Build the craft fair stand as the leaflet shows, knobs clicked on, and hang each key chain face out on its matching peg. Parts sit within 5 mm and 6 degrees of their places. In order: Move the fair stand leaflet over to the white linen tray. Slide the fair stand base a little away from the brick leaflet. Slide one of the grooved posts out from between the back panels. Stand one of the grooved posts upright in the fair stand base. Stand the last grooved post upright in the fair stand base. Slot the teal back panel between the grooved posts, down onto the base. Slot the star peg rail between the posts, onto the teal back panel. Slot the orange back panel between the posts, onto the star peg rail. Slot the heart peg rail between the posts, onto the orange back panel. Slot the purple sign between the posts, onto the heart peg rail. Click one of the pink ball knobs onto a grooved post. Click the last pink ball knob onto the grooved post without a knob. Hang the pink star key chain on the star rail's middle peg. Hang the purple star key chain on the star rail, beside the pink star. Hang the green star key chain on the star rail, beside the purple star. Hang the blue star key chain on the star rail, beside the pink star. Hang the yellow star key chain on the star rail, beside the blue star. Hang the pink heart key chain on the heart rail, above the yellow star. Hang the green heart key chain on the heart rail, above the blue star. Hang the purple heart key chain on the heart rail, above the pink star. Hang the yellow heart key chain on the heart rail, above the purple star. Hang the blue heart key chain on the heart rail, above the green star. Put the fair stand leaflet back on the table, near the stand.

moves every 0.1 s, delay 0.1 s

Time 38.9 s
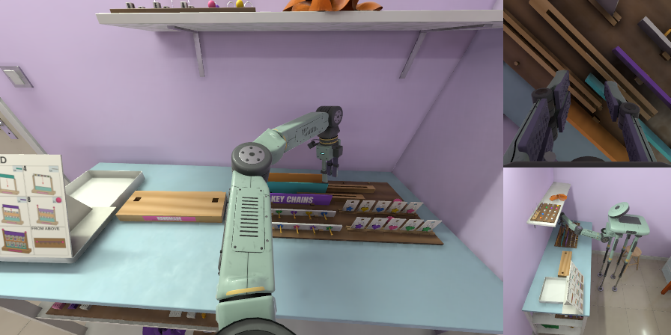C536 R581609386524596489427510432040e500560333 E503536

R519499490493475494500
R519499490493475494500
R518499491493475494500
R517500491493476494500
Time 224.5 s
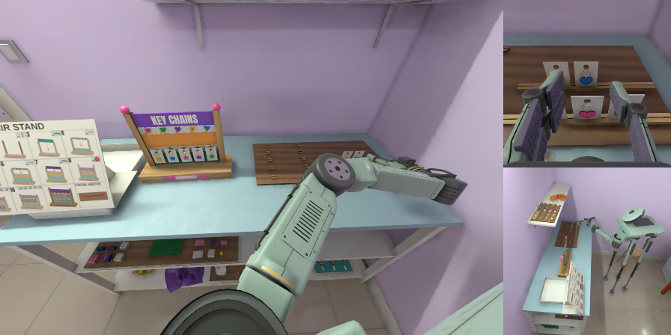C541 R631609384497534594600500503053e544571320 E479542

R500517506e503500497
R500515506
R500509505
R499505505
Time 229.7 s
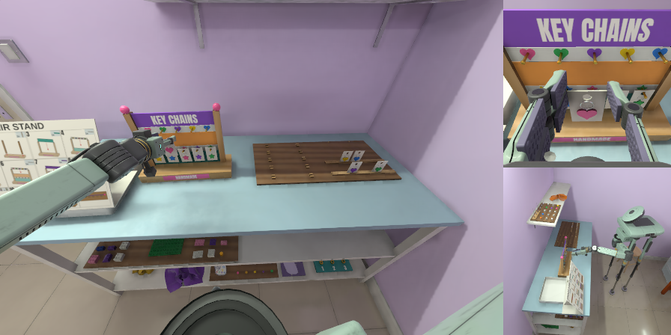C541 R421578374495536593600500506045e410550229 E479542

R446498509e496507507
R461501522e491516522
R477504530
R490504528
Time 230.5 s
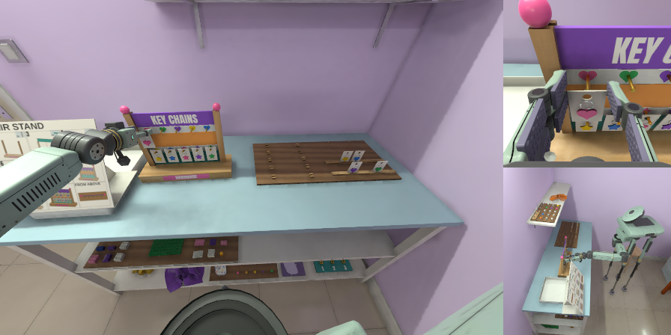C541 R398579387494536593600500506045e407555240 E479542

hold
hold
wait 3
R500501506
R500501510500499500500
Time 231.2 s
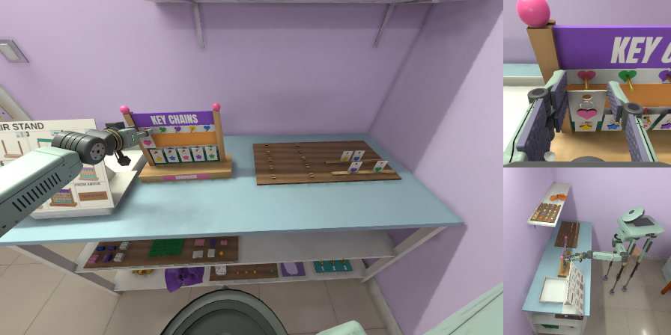C541 R399579388494536593600500506045e407555240 E479542

R500502510
R499502507500500500510
R499502503500500500507
hold
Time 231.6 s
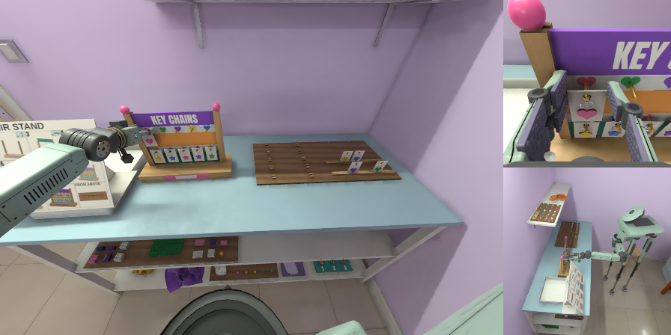C541 R398580391494536593600500507049e407555244 E479542

hold
R500501499
R500504497501497500500
R501507495501495500500
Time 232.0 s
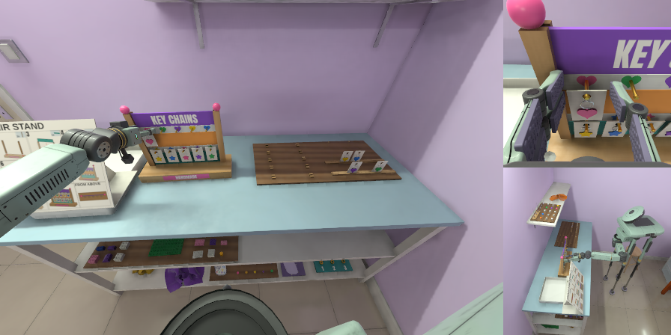C541 R398580391493536593600500508053e407554244 E479542

R503508494500495500500e499503495
R502509494501494500500e496514494
R501508494501494500500
R501507495501495500500
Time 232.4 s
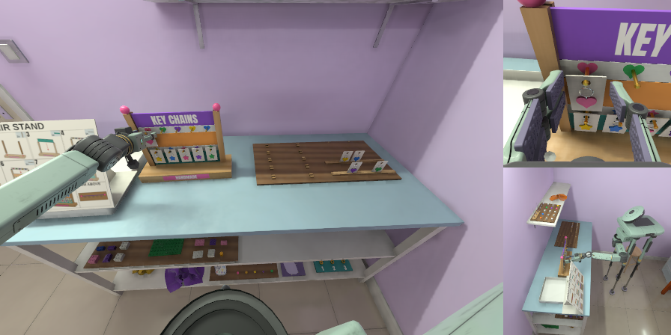C541 R399584388485535593599500516053e407556242 E479542

R500503497501497501500
R500501499
hold
R500500500500500500483
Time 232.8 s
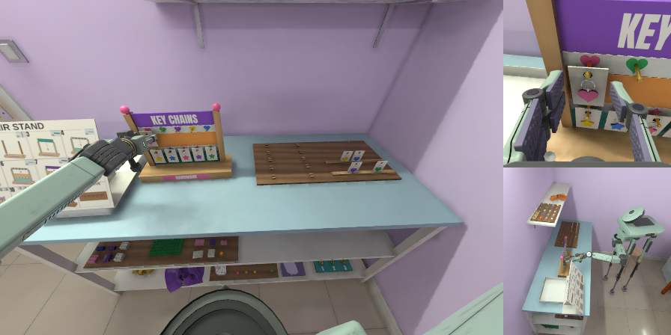C541 R399585387481534592598500520053e406562240 E479542

hold
hold
hold
hold
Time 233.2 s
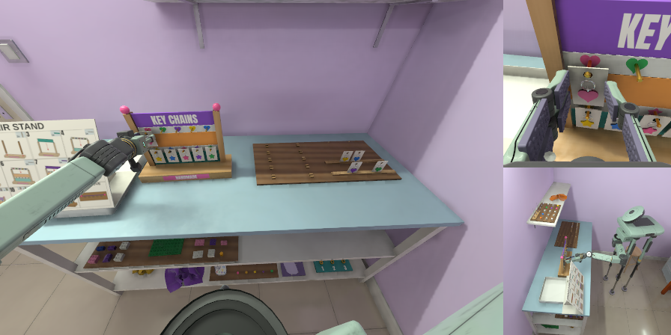C541 R399585387481534592598500520036e406562240 E479542

hold
R500500501
R500500504
R500500507
R499501508
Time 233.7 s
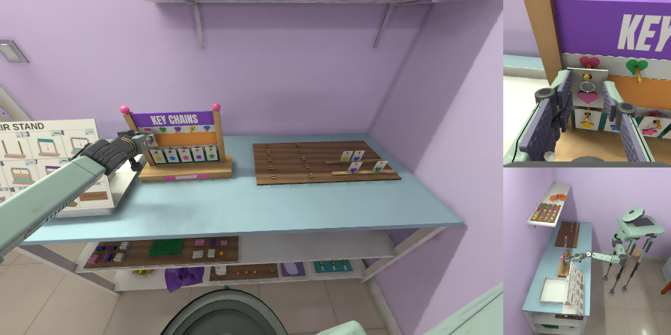C541 R399585389481534592598500520036e405562241 E479542

R499500507
R500500504
hold
R500500500
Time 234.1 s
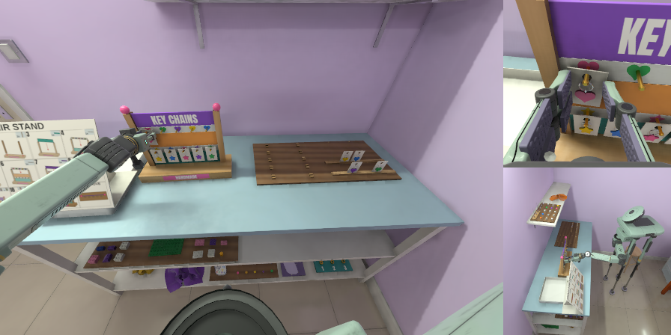C541 R399585391481534592598500520036e405562244 E479542

hold
hold
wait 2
R499500500
hold
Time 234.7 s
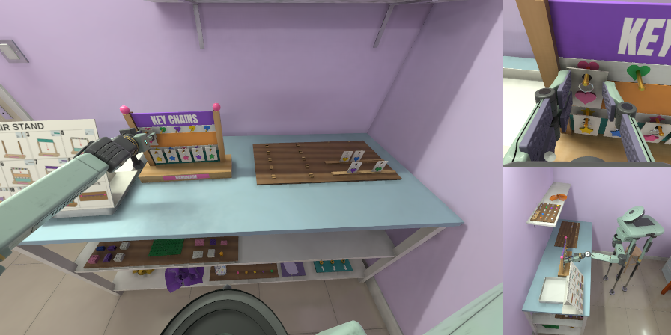C541 R399585391481534592598500520036e405562244 E479542

hold
hold
R501498485
R504496470500500500517
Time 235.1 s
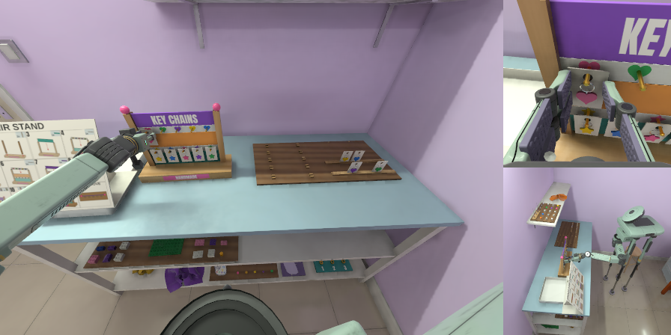C541 R399585391481534592598500520036e405562244 E479542

R514496461
R526498462
R542500474499501499500
R555502490499502499500
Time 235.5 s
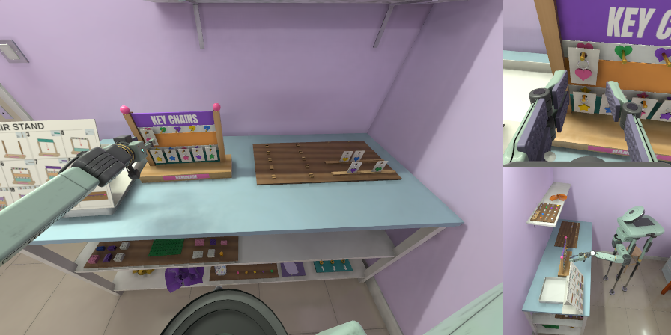C541 R405584376481534592598500520047e407562229 E479542

R562505499500502500500
R566505502
R564505503500501500500
R566505504500502500500
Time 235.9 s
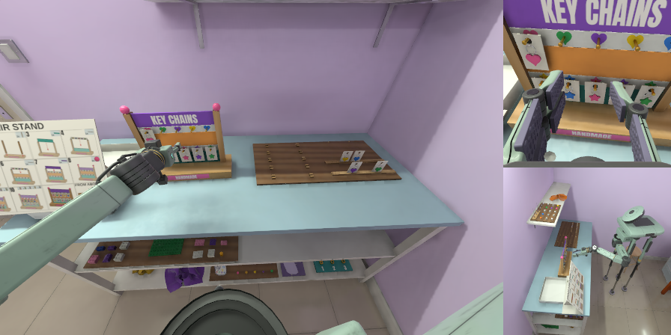C541 R430585373483534592598500518053e405568233 E479542

R564504504500502500500
R566504503
R564505503500501500500
R565505503500502500500
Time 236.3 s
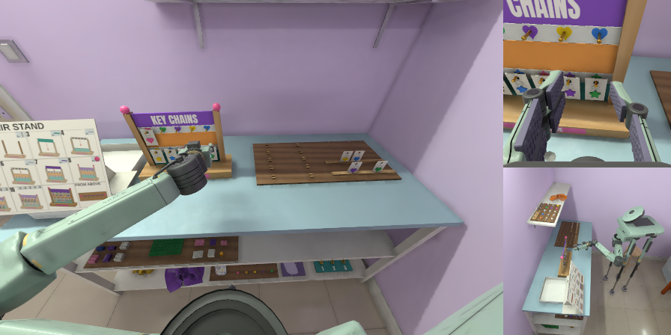C541 R459587374485534593599500516053e405569253 E479542

R565505503
R564505503499501500500
R563504503500502500500
R565504503e540496567
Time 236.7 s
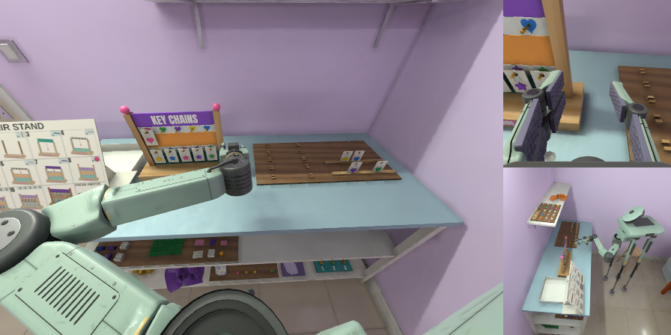C541 R487589376487534593599500514053e413566282 E479542

R564505503500501500500e546498564
R563505503499501500500e552494557
R564504502499502500500e558481548
R566504502500502500500e563472541
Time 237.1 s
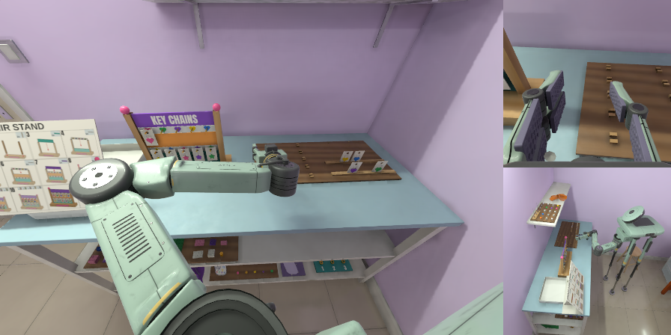C541 R515591377488534593599500512053e433564310 E479542

R564504502e564476534
R565504502500502500500e564490530
R563504502
R563505502500502499500
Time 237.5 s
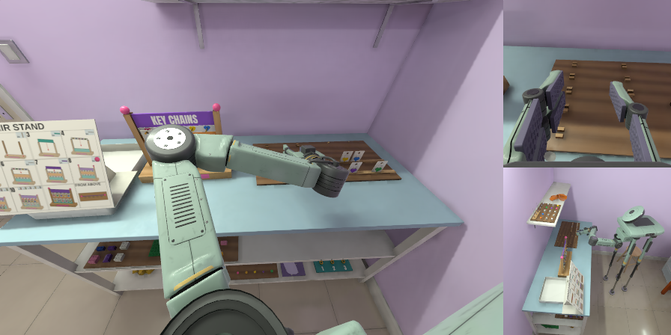C541 R547593378491534594600500510053e468556328 E479542

R565505502500502500500e563494512
R563505503500502500500e562493506
R563503502500502500500e559501503
R565504502499502500500e558510501
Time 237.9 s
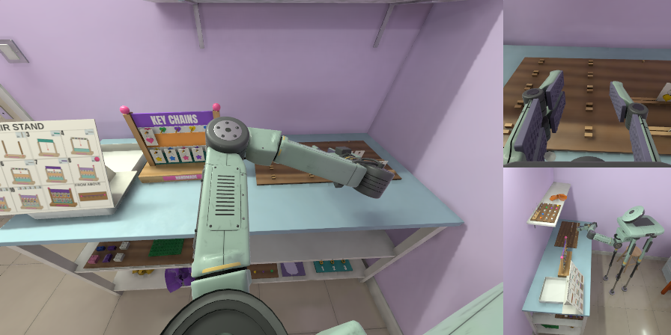C541 R572595379492534594600500509053e489554332 E479542

R564504503499503500500
R565505503e558505491
R564505503e559502485
R564505503501502499500
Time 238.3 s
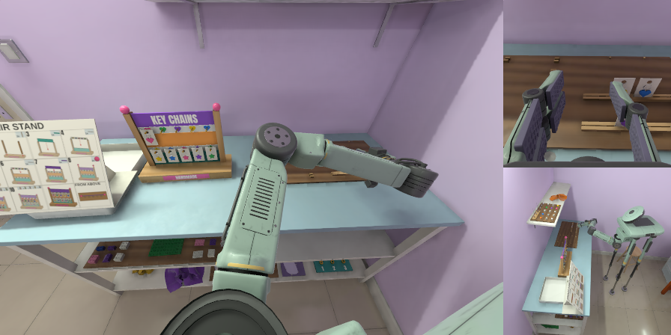C541 R600597380494535594600501506053e516558330 E479542

R563507504500503499500
R563511505
R557517508500502500500
R551523511
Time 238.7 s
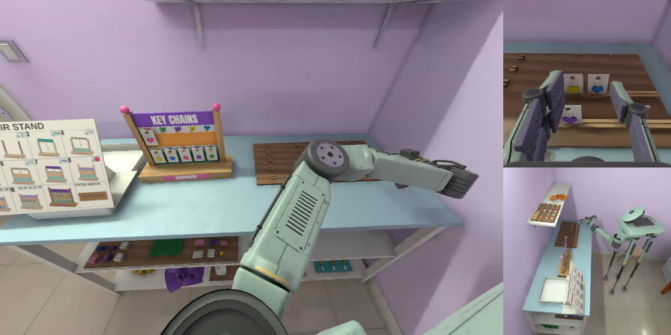C541 R631601382495535594600500505053e548567316 E479542

R536522511
R521517508
R510509505
R503504503500502500500
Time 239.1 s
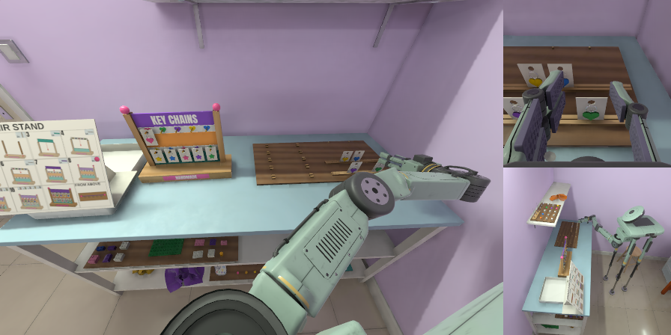C541 R645608385496534594600500505053e560575306 E479542

hold
hold
hold
hold
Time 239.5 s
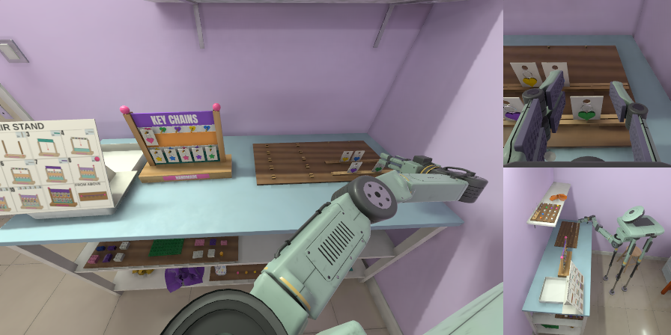C541 R646609386497534594600500503053e561576306 E479542

R499509503
R499518506
R500517506
R500509505
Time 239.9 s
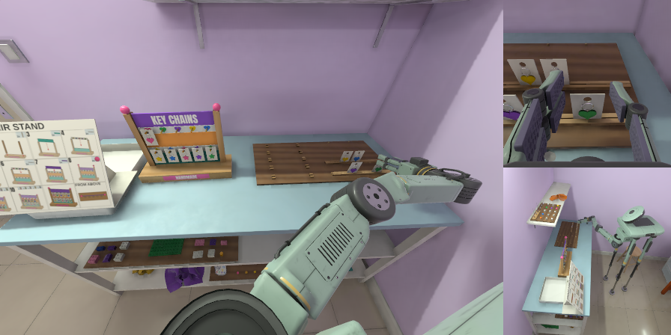C541 R645613387497535594600500503053e561578306 E479542

R499505505
R500504505
R500502503
hold
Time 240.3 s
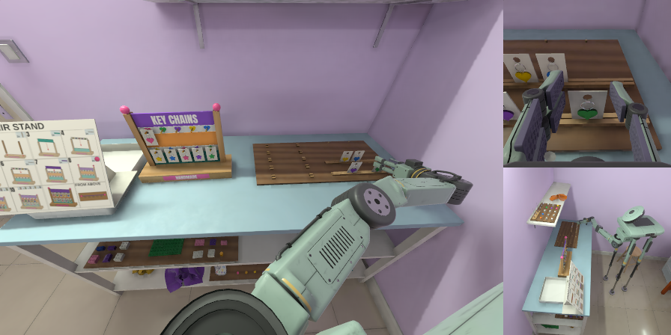C541 R645616389497534594600500503053e562581305 E479542

R500500500500500500490
hold
hold
hold
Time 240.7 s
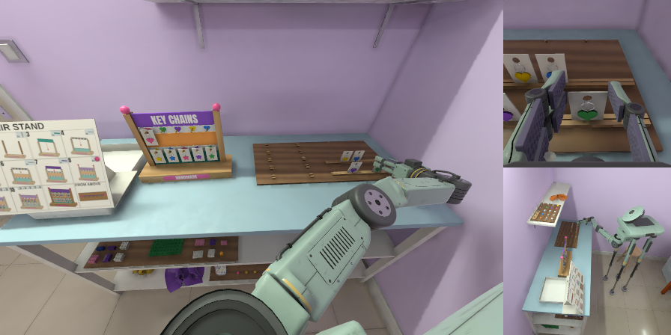C541 R645616389497534594600500503046e562581305 E479542

hold
R500500500500500500496
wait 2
R500493500
R500484500
R500472500
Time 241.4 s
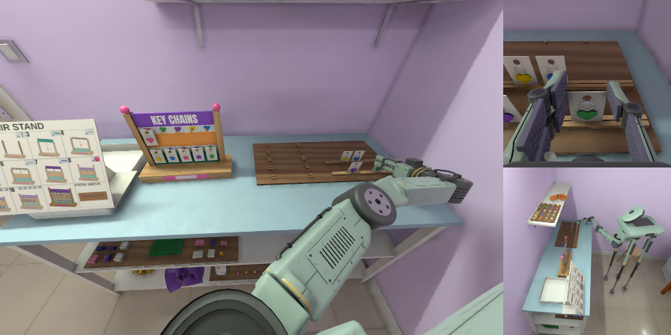C541 R645614389497534594600500503045e562580305 E479542

R499463500
R496457500
R490456499
R475467499
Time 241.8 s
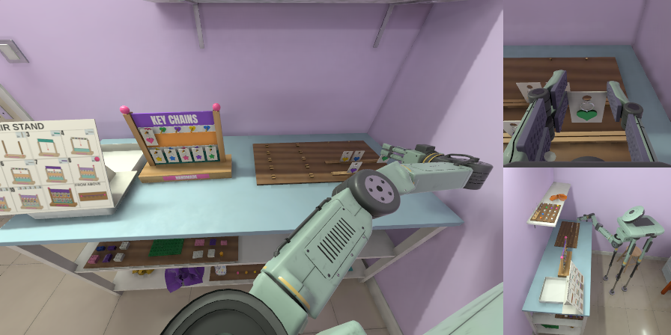C541 R644597389497534594600500503045e560572307 E479542

R459482498
R446492498
R438495497
R434497496
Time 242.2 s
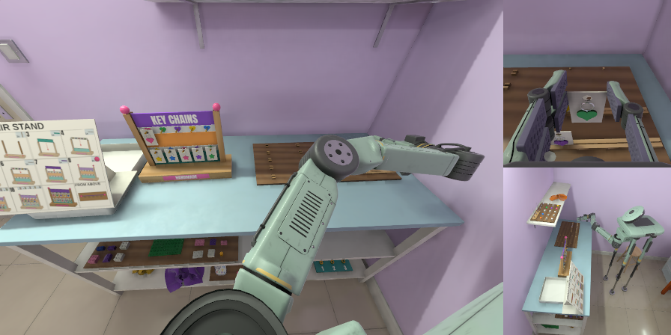C541 R622589388498534594600500502045e534556323 E479542

R433497496499498500500
R435497497
R435497497
R434498496e438494506
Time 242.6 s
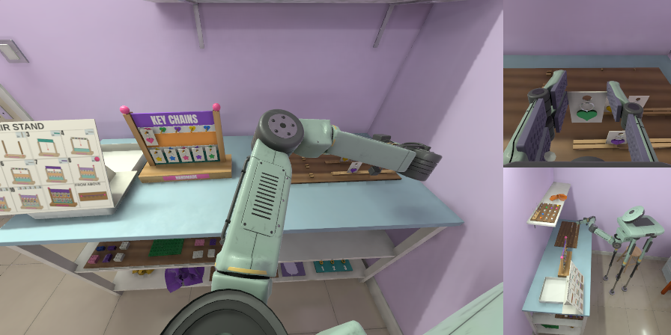C541 R593588386497534594600500503045e507547328 E479542

R433497496e436502504
R435497497e438497497
R434496496e436500492
R435497496e436508489
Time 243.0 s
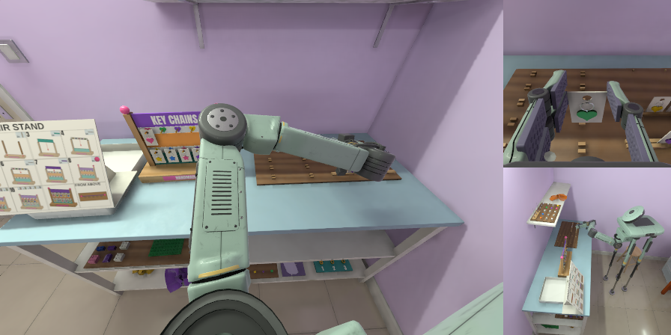C541 R565586384497534594600500503045e478546328 E479542

R434497497500498500500e435506483
R434496497e438500475
R435496496e438498467
R434496496e438499460
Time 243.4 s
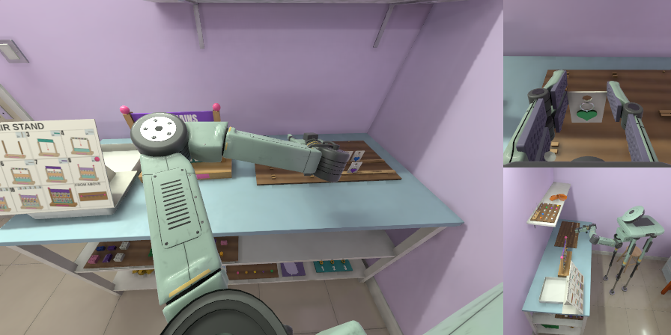C541 R539584382496534594600500504045e457547321 E479542

R435497496e442501455
R435497496e445504449
R436496496e449506444
R435496496e455508439
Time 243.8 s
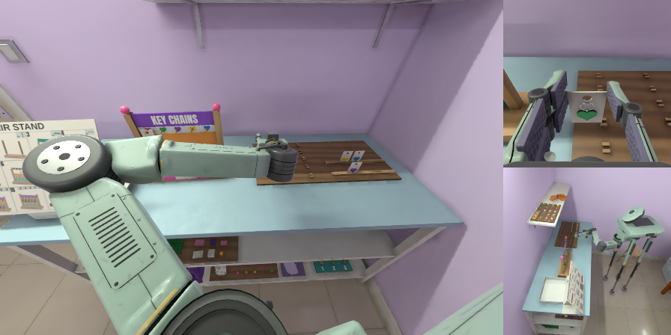C541 R511583380496535594600500505045e431548301 E479542

R436496496e462510437
R435496496
R436496495500499500500
R435496495
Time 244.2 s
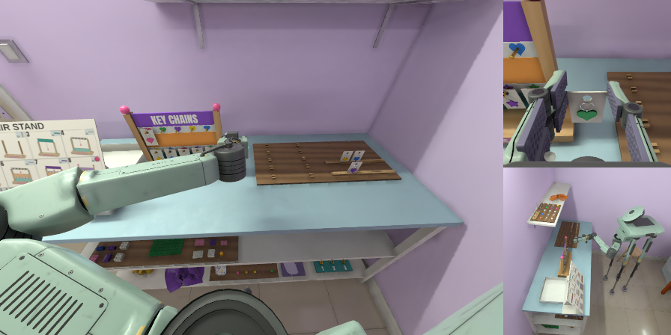C541 R483581379496535594600500505045e413552273 E479542

R435496496
R436496496
R436497496
R434496495
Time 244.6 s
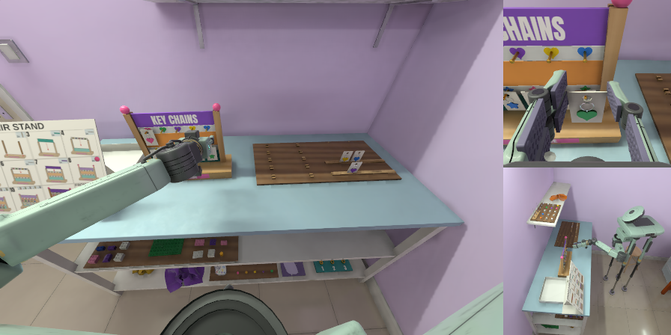C541 R454579377495535594600500506045e407555247 E479542

R435496495
R436496498500499500500
R440497502e506489486
R452500514e499500506
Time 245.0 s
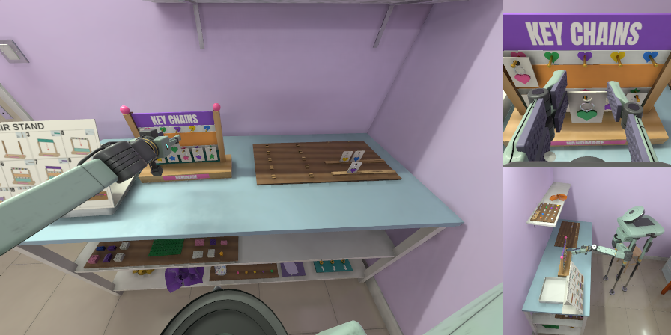C541 R426578376495535594600500506045e410550231 E479542

R466502527e493510523
R482504531e493510530
R494504526e495508526
R499502515e497506516
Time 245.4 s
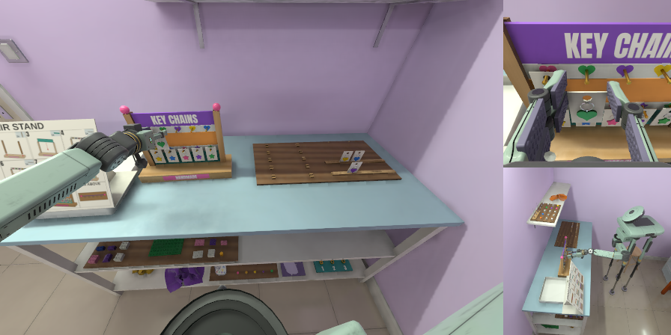C541 R413579387495534594600500506045e408551240 E479542

R501501505e499503506
Re499502501
hold
R501500501
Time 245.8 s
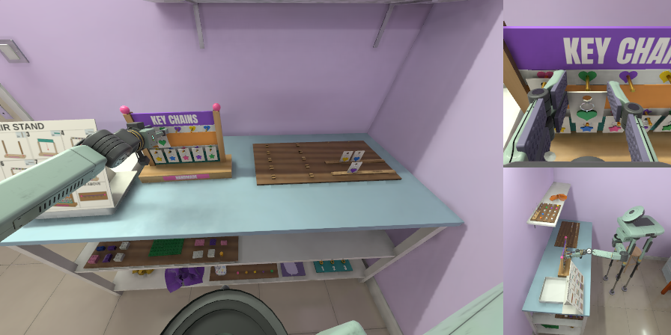C541 R413579389494534594600500506045e408553241 E479542

R500501505
R500501510
R499502510
R499502507500500500510
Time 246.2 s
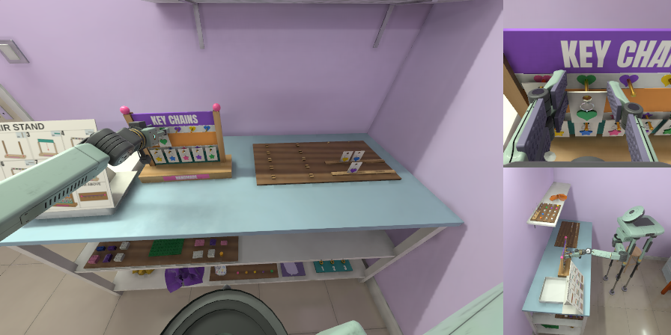C541 R413579391494535594600500506045e408553243 E479542

R500501504500500500508
hold
hold
R500501499
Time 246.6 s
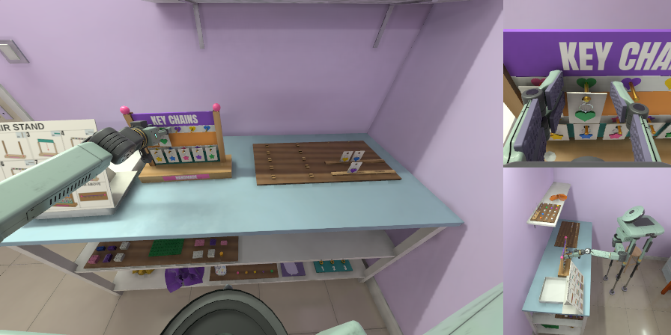C541 R413580393494535594600500506053e408553245 E479542

R501504497500498500500
R501507495500495500500
R501509494500494500500
R501509493500494500500
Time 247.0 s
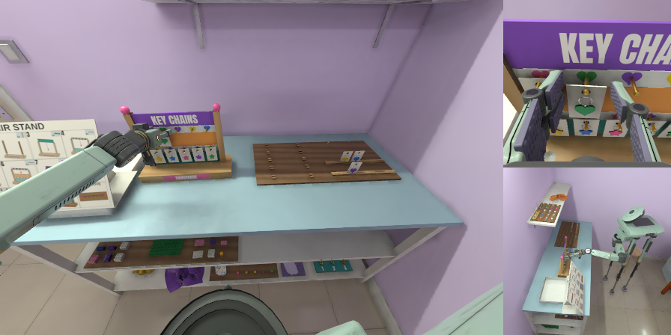C541 R413582391490535593599500511054e406557245 E479542

R501508494500494500500
R501507495500494500500
R501504497
hold
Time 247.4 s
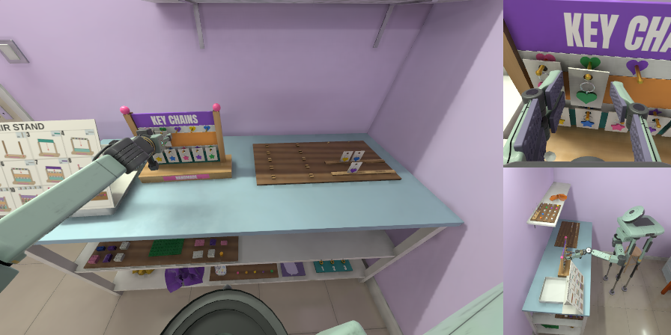C541 R414585389482535592598500519054e405565244 E479542

hold
R500500500500500500482
hold
hold
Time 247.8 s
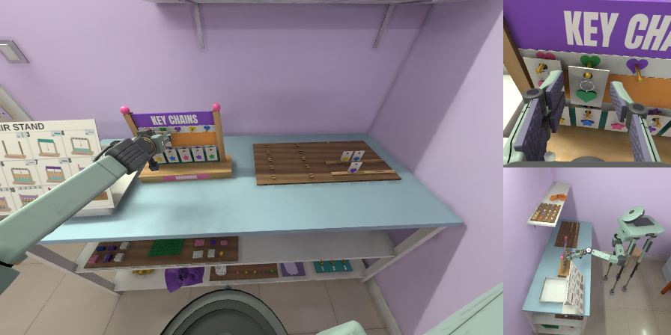C541 R414585389482535592598500519050e405566244 E479542

hold
hold
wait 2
R500500503
R500500507
